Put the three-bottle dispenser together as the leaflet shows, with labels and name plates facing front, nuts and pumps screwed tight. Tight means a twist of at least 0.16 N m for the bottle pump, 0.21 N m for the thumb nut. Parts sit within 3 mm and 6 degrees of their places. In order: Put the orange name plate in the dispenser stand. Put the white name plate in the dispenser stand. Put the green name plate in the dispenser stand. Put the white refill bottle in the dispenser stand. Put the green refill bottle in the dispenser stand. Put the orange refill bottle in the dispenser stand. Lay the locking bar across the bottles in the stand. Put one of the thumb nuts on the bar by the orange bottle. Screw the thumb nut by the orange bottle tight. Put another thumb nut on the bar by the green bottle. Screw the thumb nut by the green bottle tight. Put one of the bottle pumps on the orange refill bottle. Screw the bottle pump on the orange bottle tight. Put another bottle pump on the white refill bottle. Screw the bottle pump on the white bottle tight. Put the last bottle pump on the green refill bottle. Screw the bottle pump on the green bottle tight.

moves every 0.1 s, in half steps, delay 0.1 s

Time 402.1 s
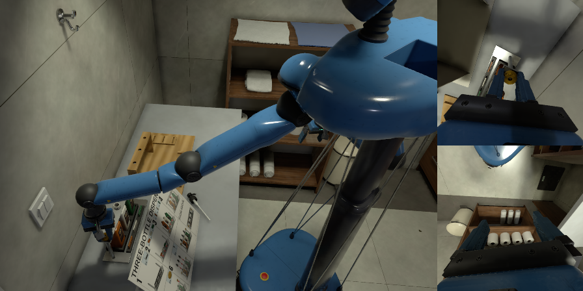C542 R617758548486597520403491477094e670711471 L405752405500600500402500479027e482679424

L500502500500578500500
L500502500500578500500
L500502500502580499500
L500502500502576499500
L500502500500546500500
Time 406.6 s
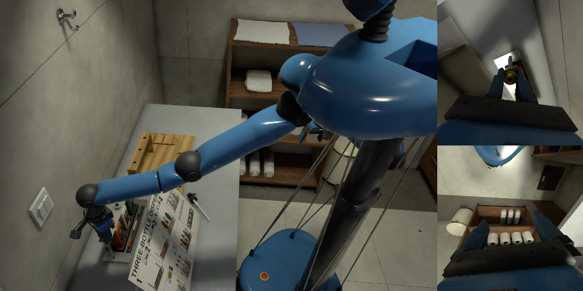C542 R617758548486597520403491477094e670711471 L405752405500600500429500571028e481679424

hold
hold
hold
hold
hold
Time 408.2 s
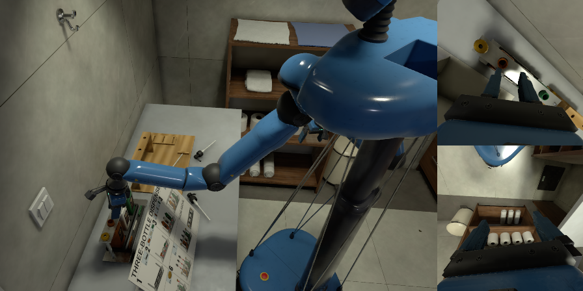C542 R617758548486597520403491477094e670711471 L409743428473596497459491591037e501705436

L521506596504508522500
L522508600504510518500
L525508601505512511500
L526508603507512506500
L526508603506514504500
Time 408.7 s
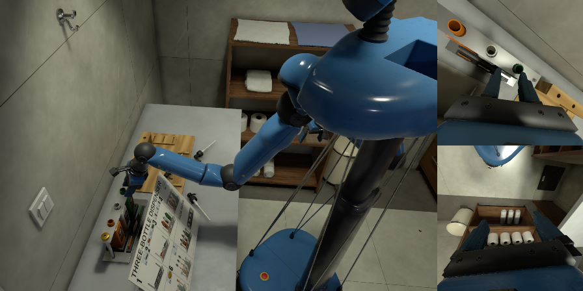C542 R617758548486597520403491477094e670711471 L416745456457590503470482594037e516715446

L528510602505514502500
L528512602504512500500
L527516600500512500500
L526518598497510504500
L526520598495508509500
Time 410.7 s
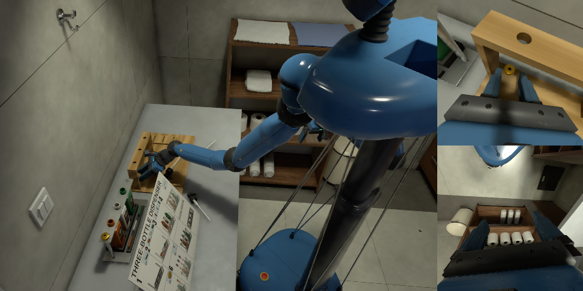C542 R617758548486597520403491477094e670711471 L413778501425565487483500599037e521714468

hold
L495502498
L487508495
L475516494499500503500
L468524493
L471524494
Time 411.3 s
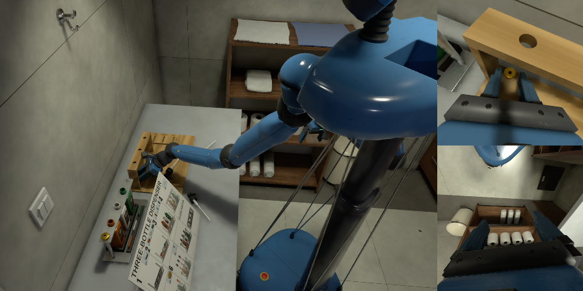C542 R617758548486597520403491477094e670711471 L409781500424564487483500599037e517711469

L478518495
L487512495
L492508497
hold
L498502496
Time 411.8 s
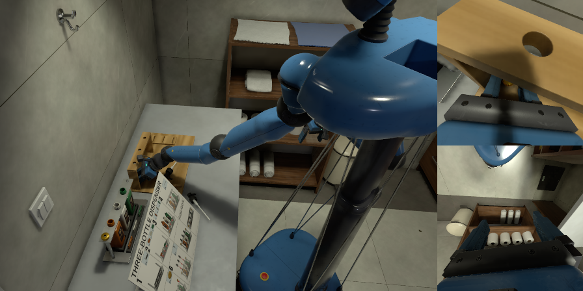C542 R617758548486597520403491478094e670711471 L405784500424564487483500599037e507703473

hold
L499500498501500497479
hold
L498500496500500500500
hold
L499500498
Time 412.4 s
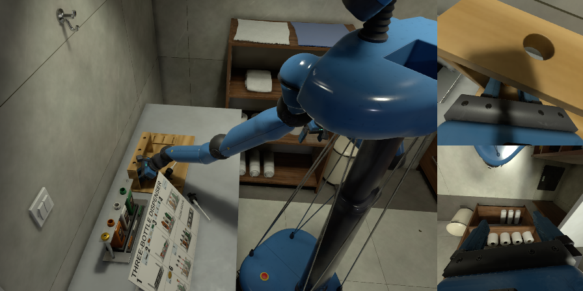C542 R617758548486597520403491477094e670711471 L405784500425564487483500599037e507703473

hold
hold
hold
hold
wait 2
L504490500
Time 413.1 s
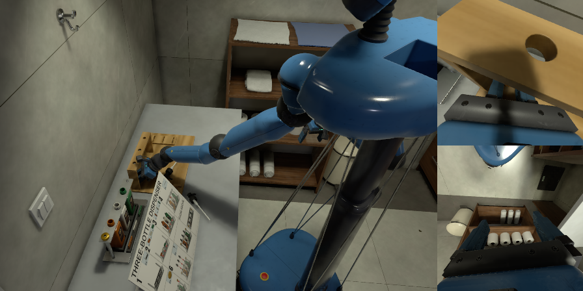C542 R617758548486597520403491477094e670711471 L405785499425564487483500599027e507703473

L512478503
L529466506
L547456507
L561442507
L567426511
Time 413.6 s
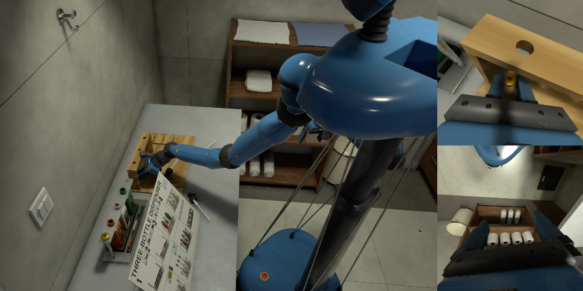C542 R617758548486597520403491477094e670711471 L411778501425565487483500599027e519713468

L556414507500492500500
L536406501500484500500
L509412482498476501500
L486424460498470501500
L470442441500466500500
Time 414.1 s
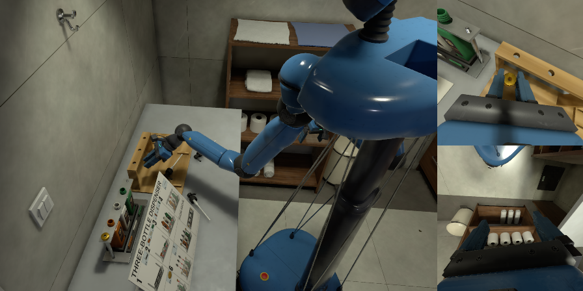C542 R617758548486597520403491477094e670711471 L423755501426564480473500596027e530718465

L463462427500464500500
L460474419498466501500
L459480417498468501500
L463486427500472500500
L471494438500478500500
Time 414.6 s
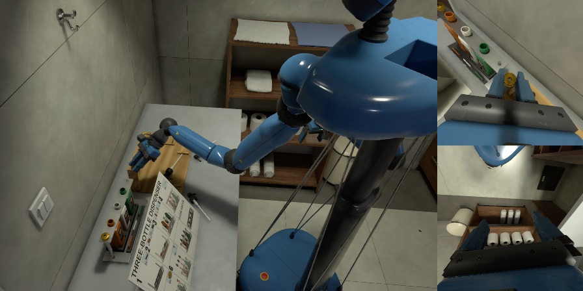C542 R617758548486597520403491477094e670711471 L413745481436564457444500583027e520714466

L480500457500486500500
L488506475500494500500
L494506487
hold
hold
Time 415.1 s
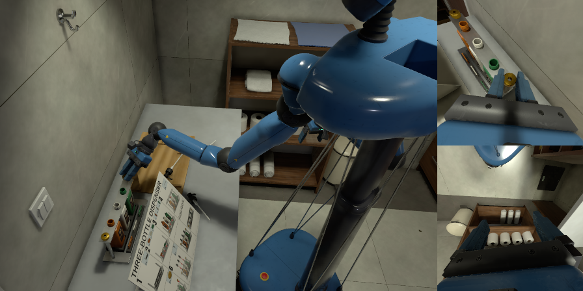C542 R617758548486597520403491477094e670711471 L408745470442565450435500576027e514711464

L503500501500498500500
hold
hold
hold
L502500499
L504504500
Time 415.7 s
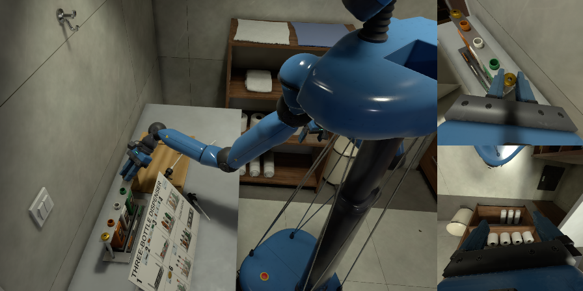C542 R617758548486597520403491477094e670711471 L409745470442565450434500576027e514711465

L505506502499500503500
L503508501
L500508500500500500500
L500508500
L500508500
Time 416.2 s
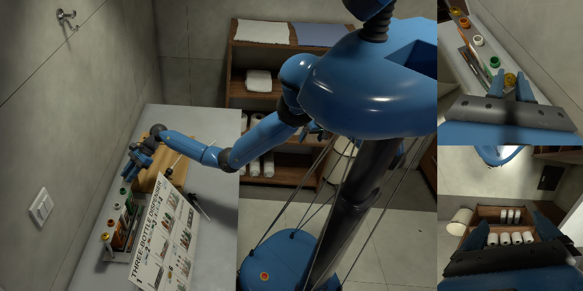C542 R617758548486597520403491477094e670711471 L409747470442564450434500576027e515712465

L502510499
L502506499
hold
hold
L500500500500500500500
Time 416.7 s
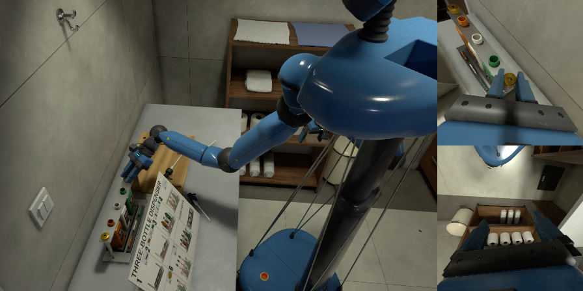C542 R617758548486597520403491477094e670711471 L409748470441564450435500576027e515712465

hold
hold
hold
hold
L500500500500500500513
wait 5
L502500499503496496500
L504502498509488491500
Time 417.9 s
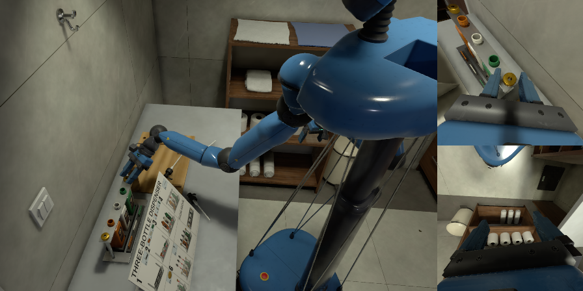C542 R617758548486597520403491477094e670711471 L409749470442564450434500575040e515712465

L502504499517472483500
L502504499528452476500
L503504501538440473500
L504504503542436476500
L504502503543434482500
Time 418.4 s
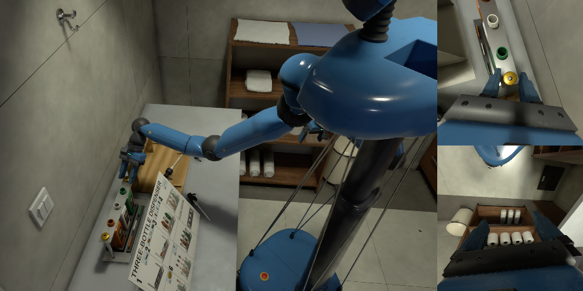C542 R617758548486597520403491477094e670711471 L410750471476584452410499544040e500700468

L504500503541432489500
L504500503540432495500
L504498503536430501500
L501500502531426505500
L499500503528426507500
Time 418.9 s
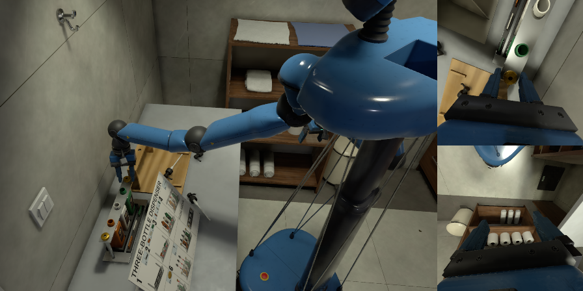C542 R617758548486597520403491477094e670711471 L410750471503598481402499478040e486685463

L499500503522424510500
L501500502516422510500
L500500500511422508500
L500500500505422506500
L500500500502420504500
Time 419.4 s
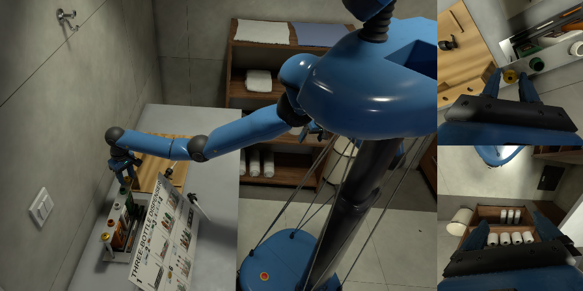C542 R617758548486597520403491477094e670711471 L410750472500600499443500418040e488690457

L500500500501420502500
L500500500500420500500
L500500500500420500500
L500498500500420500500
L500498500500420500500
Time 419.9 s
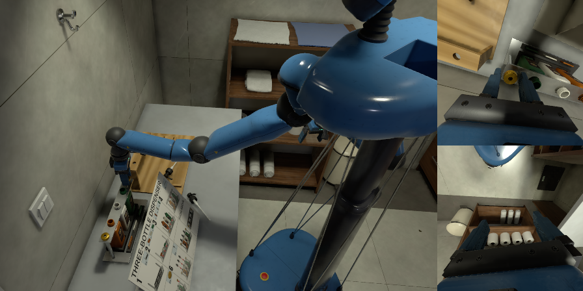C542 R617758548486597520403491477094e670711471 L410751472499600500509500400040e489691457

L500500500500420500500
L500500500500420500500
L500500500501420502500
L500498500501420502500
L500500500502420499500
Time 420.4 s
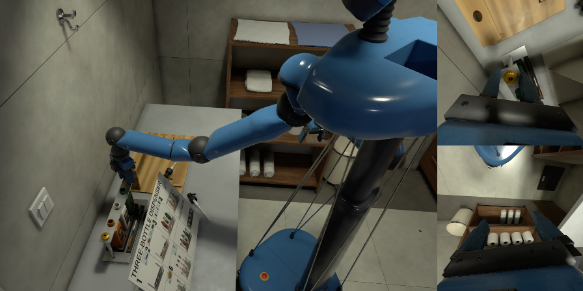C542 R617758548486597520403491477094e670711471 L410751472499600500581500441040e489691457

L500500500502420499500
L502500499500432500496
L500498500500454500500
L500498500500476500474
hold
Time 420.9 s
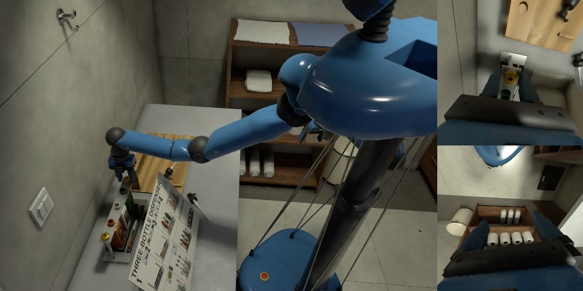C542 R617758548486597520403491477094e670711471 L410751472500600500600500495040e489691457

hold
hold
hold
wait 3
L500500500500542500500
L500500500500586500500
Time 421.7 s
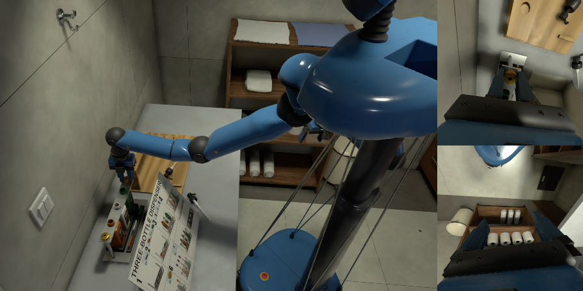C542 R617758548486597520403491477094e670711471 L410751472500600500600500494027e489691457

L500500500500600500500
L500500500500600500500
L500500500500600500500
L498500501500602500500
L498500501500602500500
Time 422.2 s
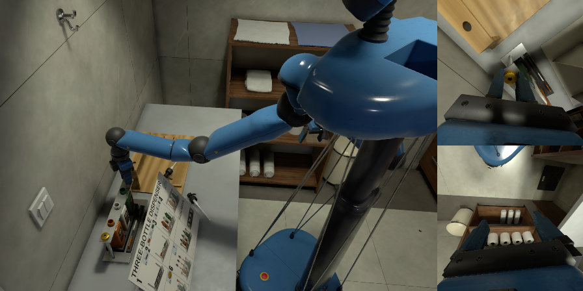C542 R617758548486597520403491477094e670711471 L410751472500600500561500421027e489691456

L498500501500602500500
L498500501500600500500
L498500501500600500500
L498500501498602501500
L498500501499602503500
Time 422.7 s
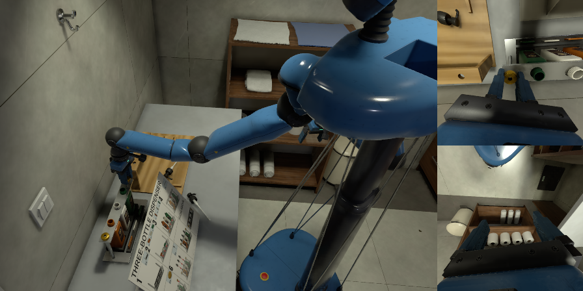C542 R617758548486597520403491477094e670711471 L410751472500600500459500409027e489691456

L498500501500602500500
L498500501500600500500
L498500501500600500500
L498500501500602500500
L498500501500602500500
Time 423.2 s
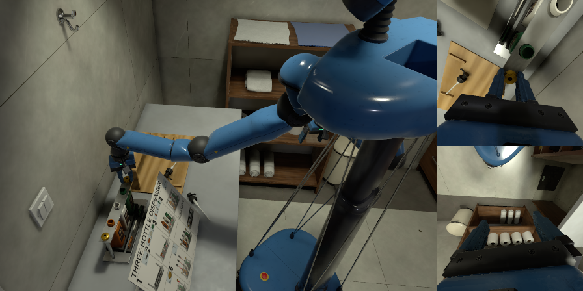C542 R617758548486597520403491477094e670711471 L410751472500600500402500482027e489691457

L499500503500600500500
L499500503500600500500
L499500503500602500500
L500500500500602500500
L500500500500602500500
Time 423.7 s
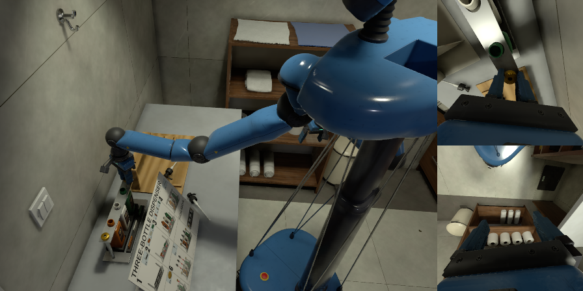C542 R617758548486597520403491477094e670711471 L410751472500600500430500571027e489691457

L500500500500602500500
L501500502500594500510
L501500502500558500509
L500500500500520500500
L500500500
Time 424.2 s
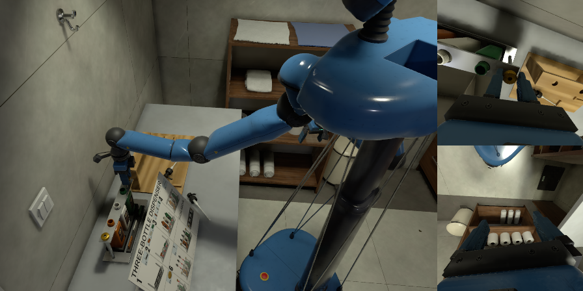C542 R617758548486597520403491477094e670711471 L410751472500600500497500600037e489691457

L500500500500492500500
L500500500500452500500
L500498500500412500500
L500498500500396500500
L500500500500392500500
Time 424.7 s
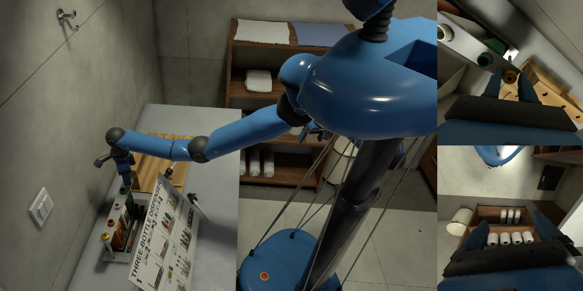C542 R617758548486597520403491477094e670711471 L410751472500600500454500589036e489691457

L500500500500392500500
L500500500500392500500
L500498500500390500500
L502498499500390500500
L500500500500392500500
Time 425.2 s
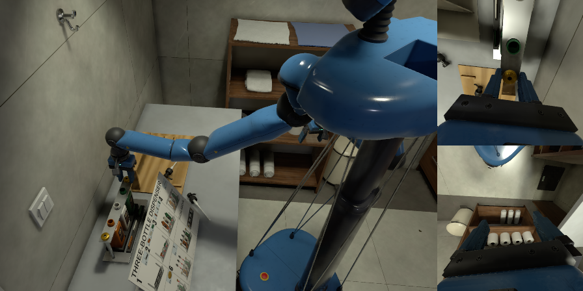C542 R617758548486597520403491477094e670711471 L410751472500600500400500504036e489691457

L500500500500392500500
L500498500500392500500
L502500499500392500500
L502500499500392500500
L500500500501392502500
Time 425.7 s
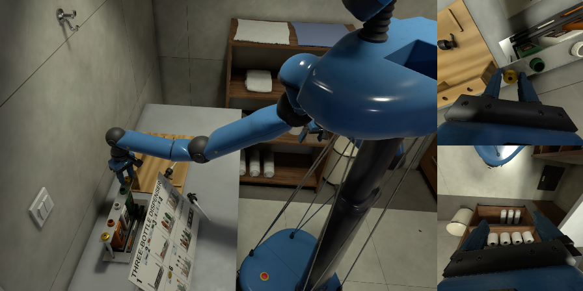C542 R617758548486597520403491477094e670711471 L410751472500600500446500416036e489691457

L500500500501392502500
L500500500500392500500
L500498500502392499500
L500498500502392499500
L500500500500392500500
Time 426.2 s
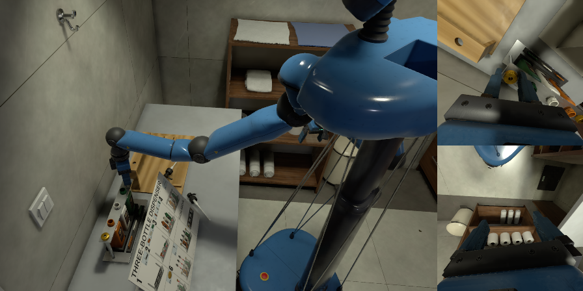C542 R617758548486597520403491477094e670711471 L410751472500600500545500411036e489691457

L500500500500392500500
L500500500500392500500
L500498500500392500500
L500498500501392502500
L500500500501392502500
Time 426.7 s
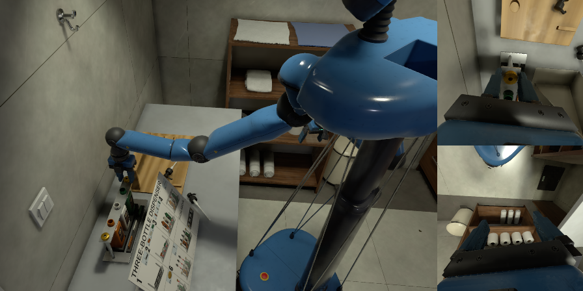C542 R617758548486597520403491477094e670711471 L410751472500600500600500493036e489691457

L502500499500390500500
L500498500500392500500
L500500500500392500500
L500500500500400500500
L500500500501438502500
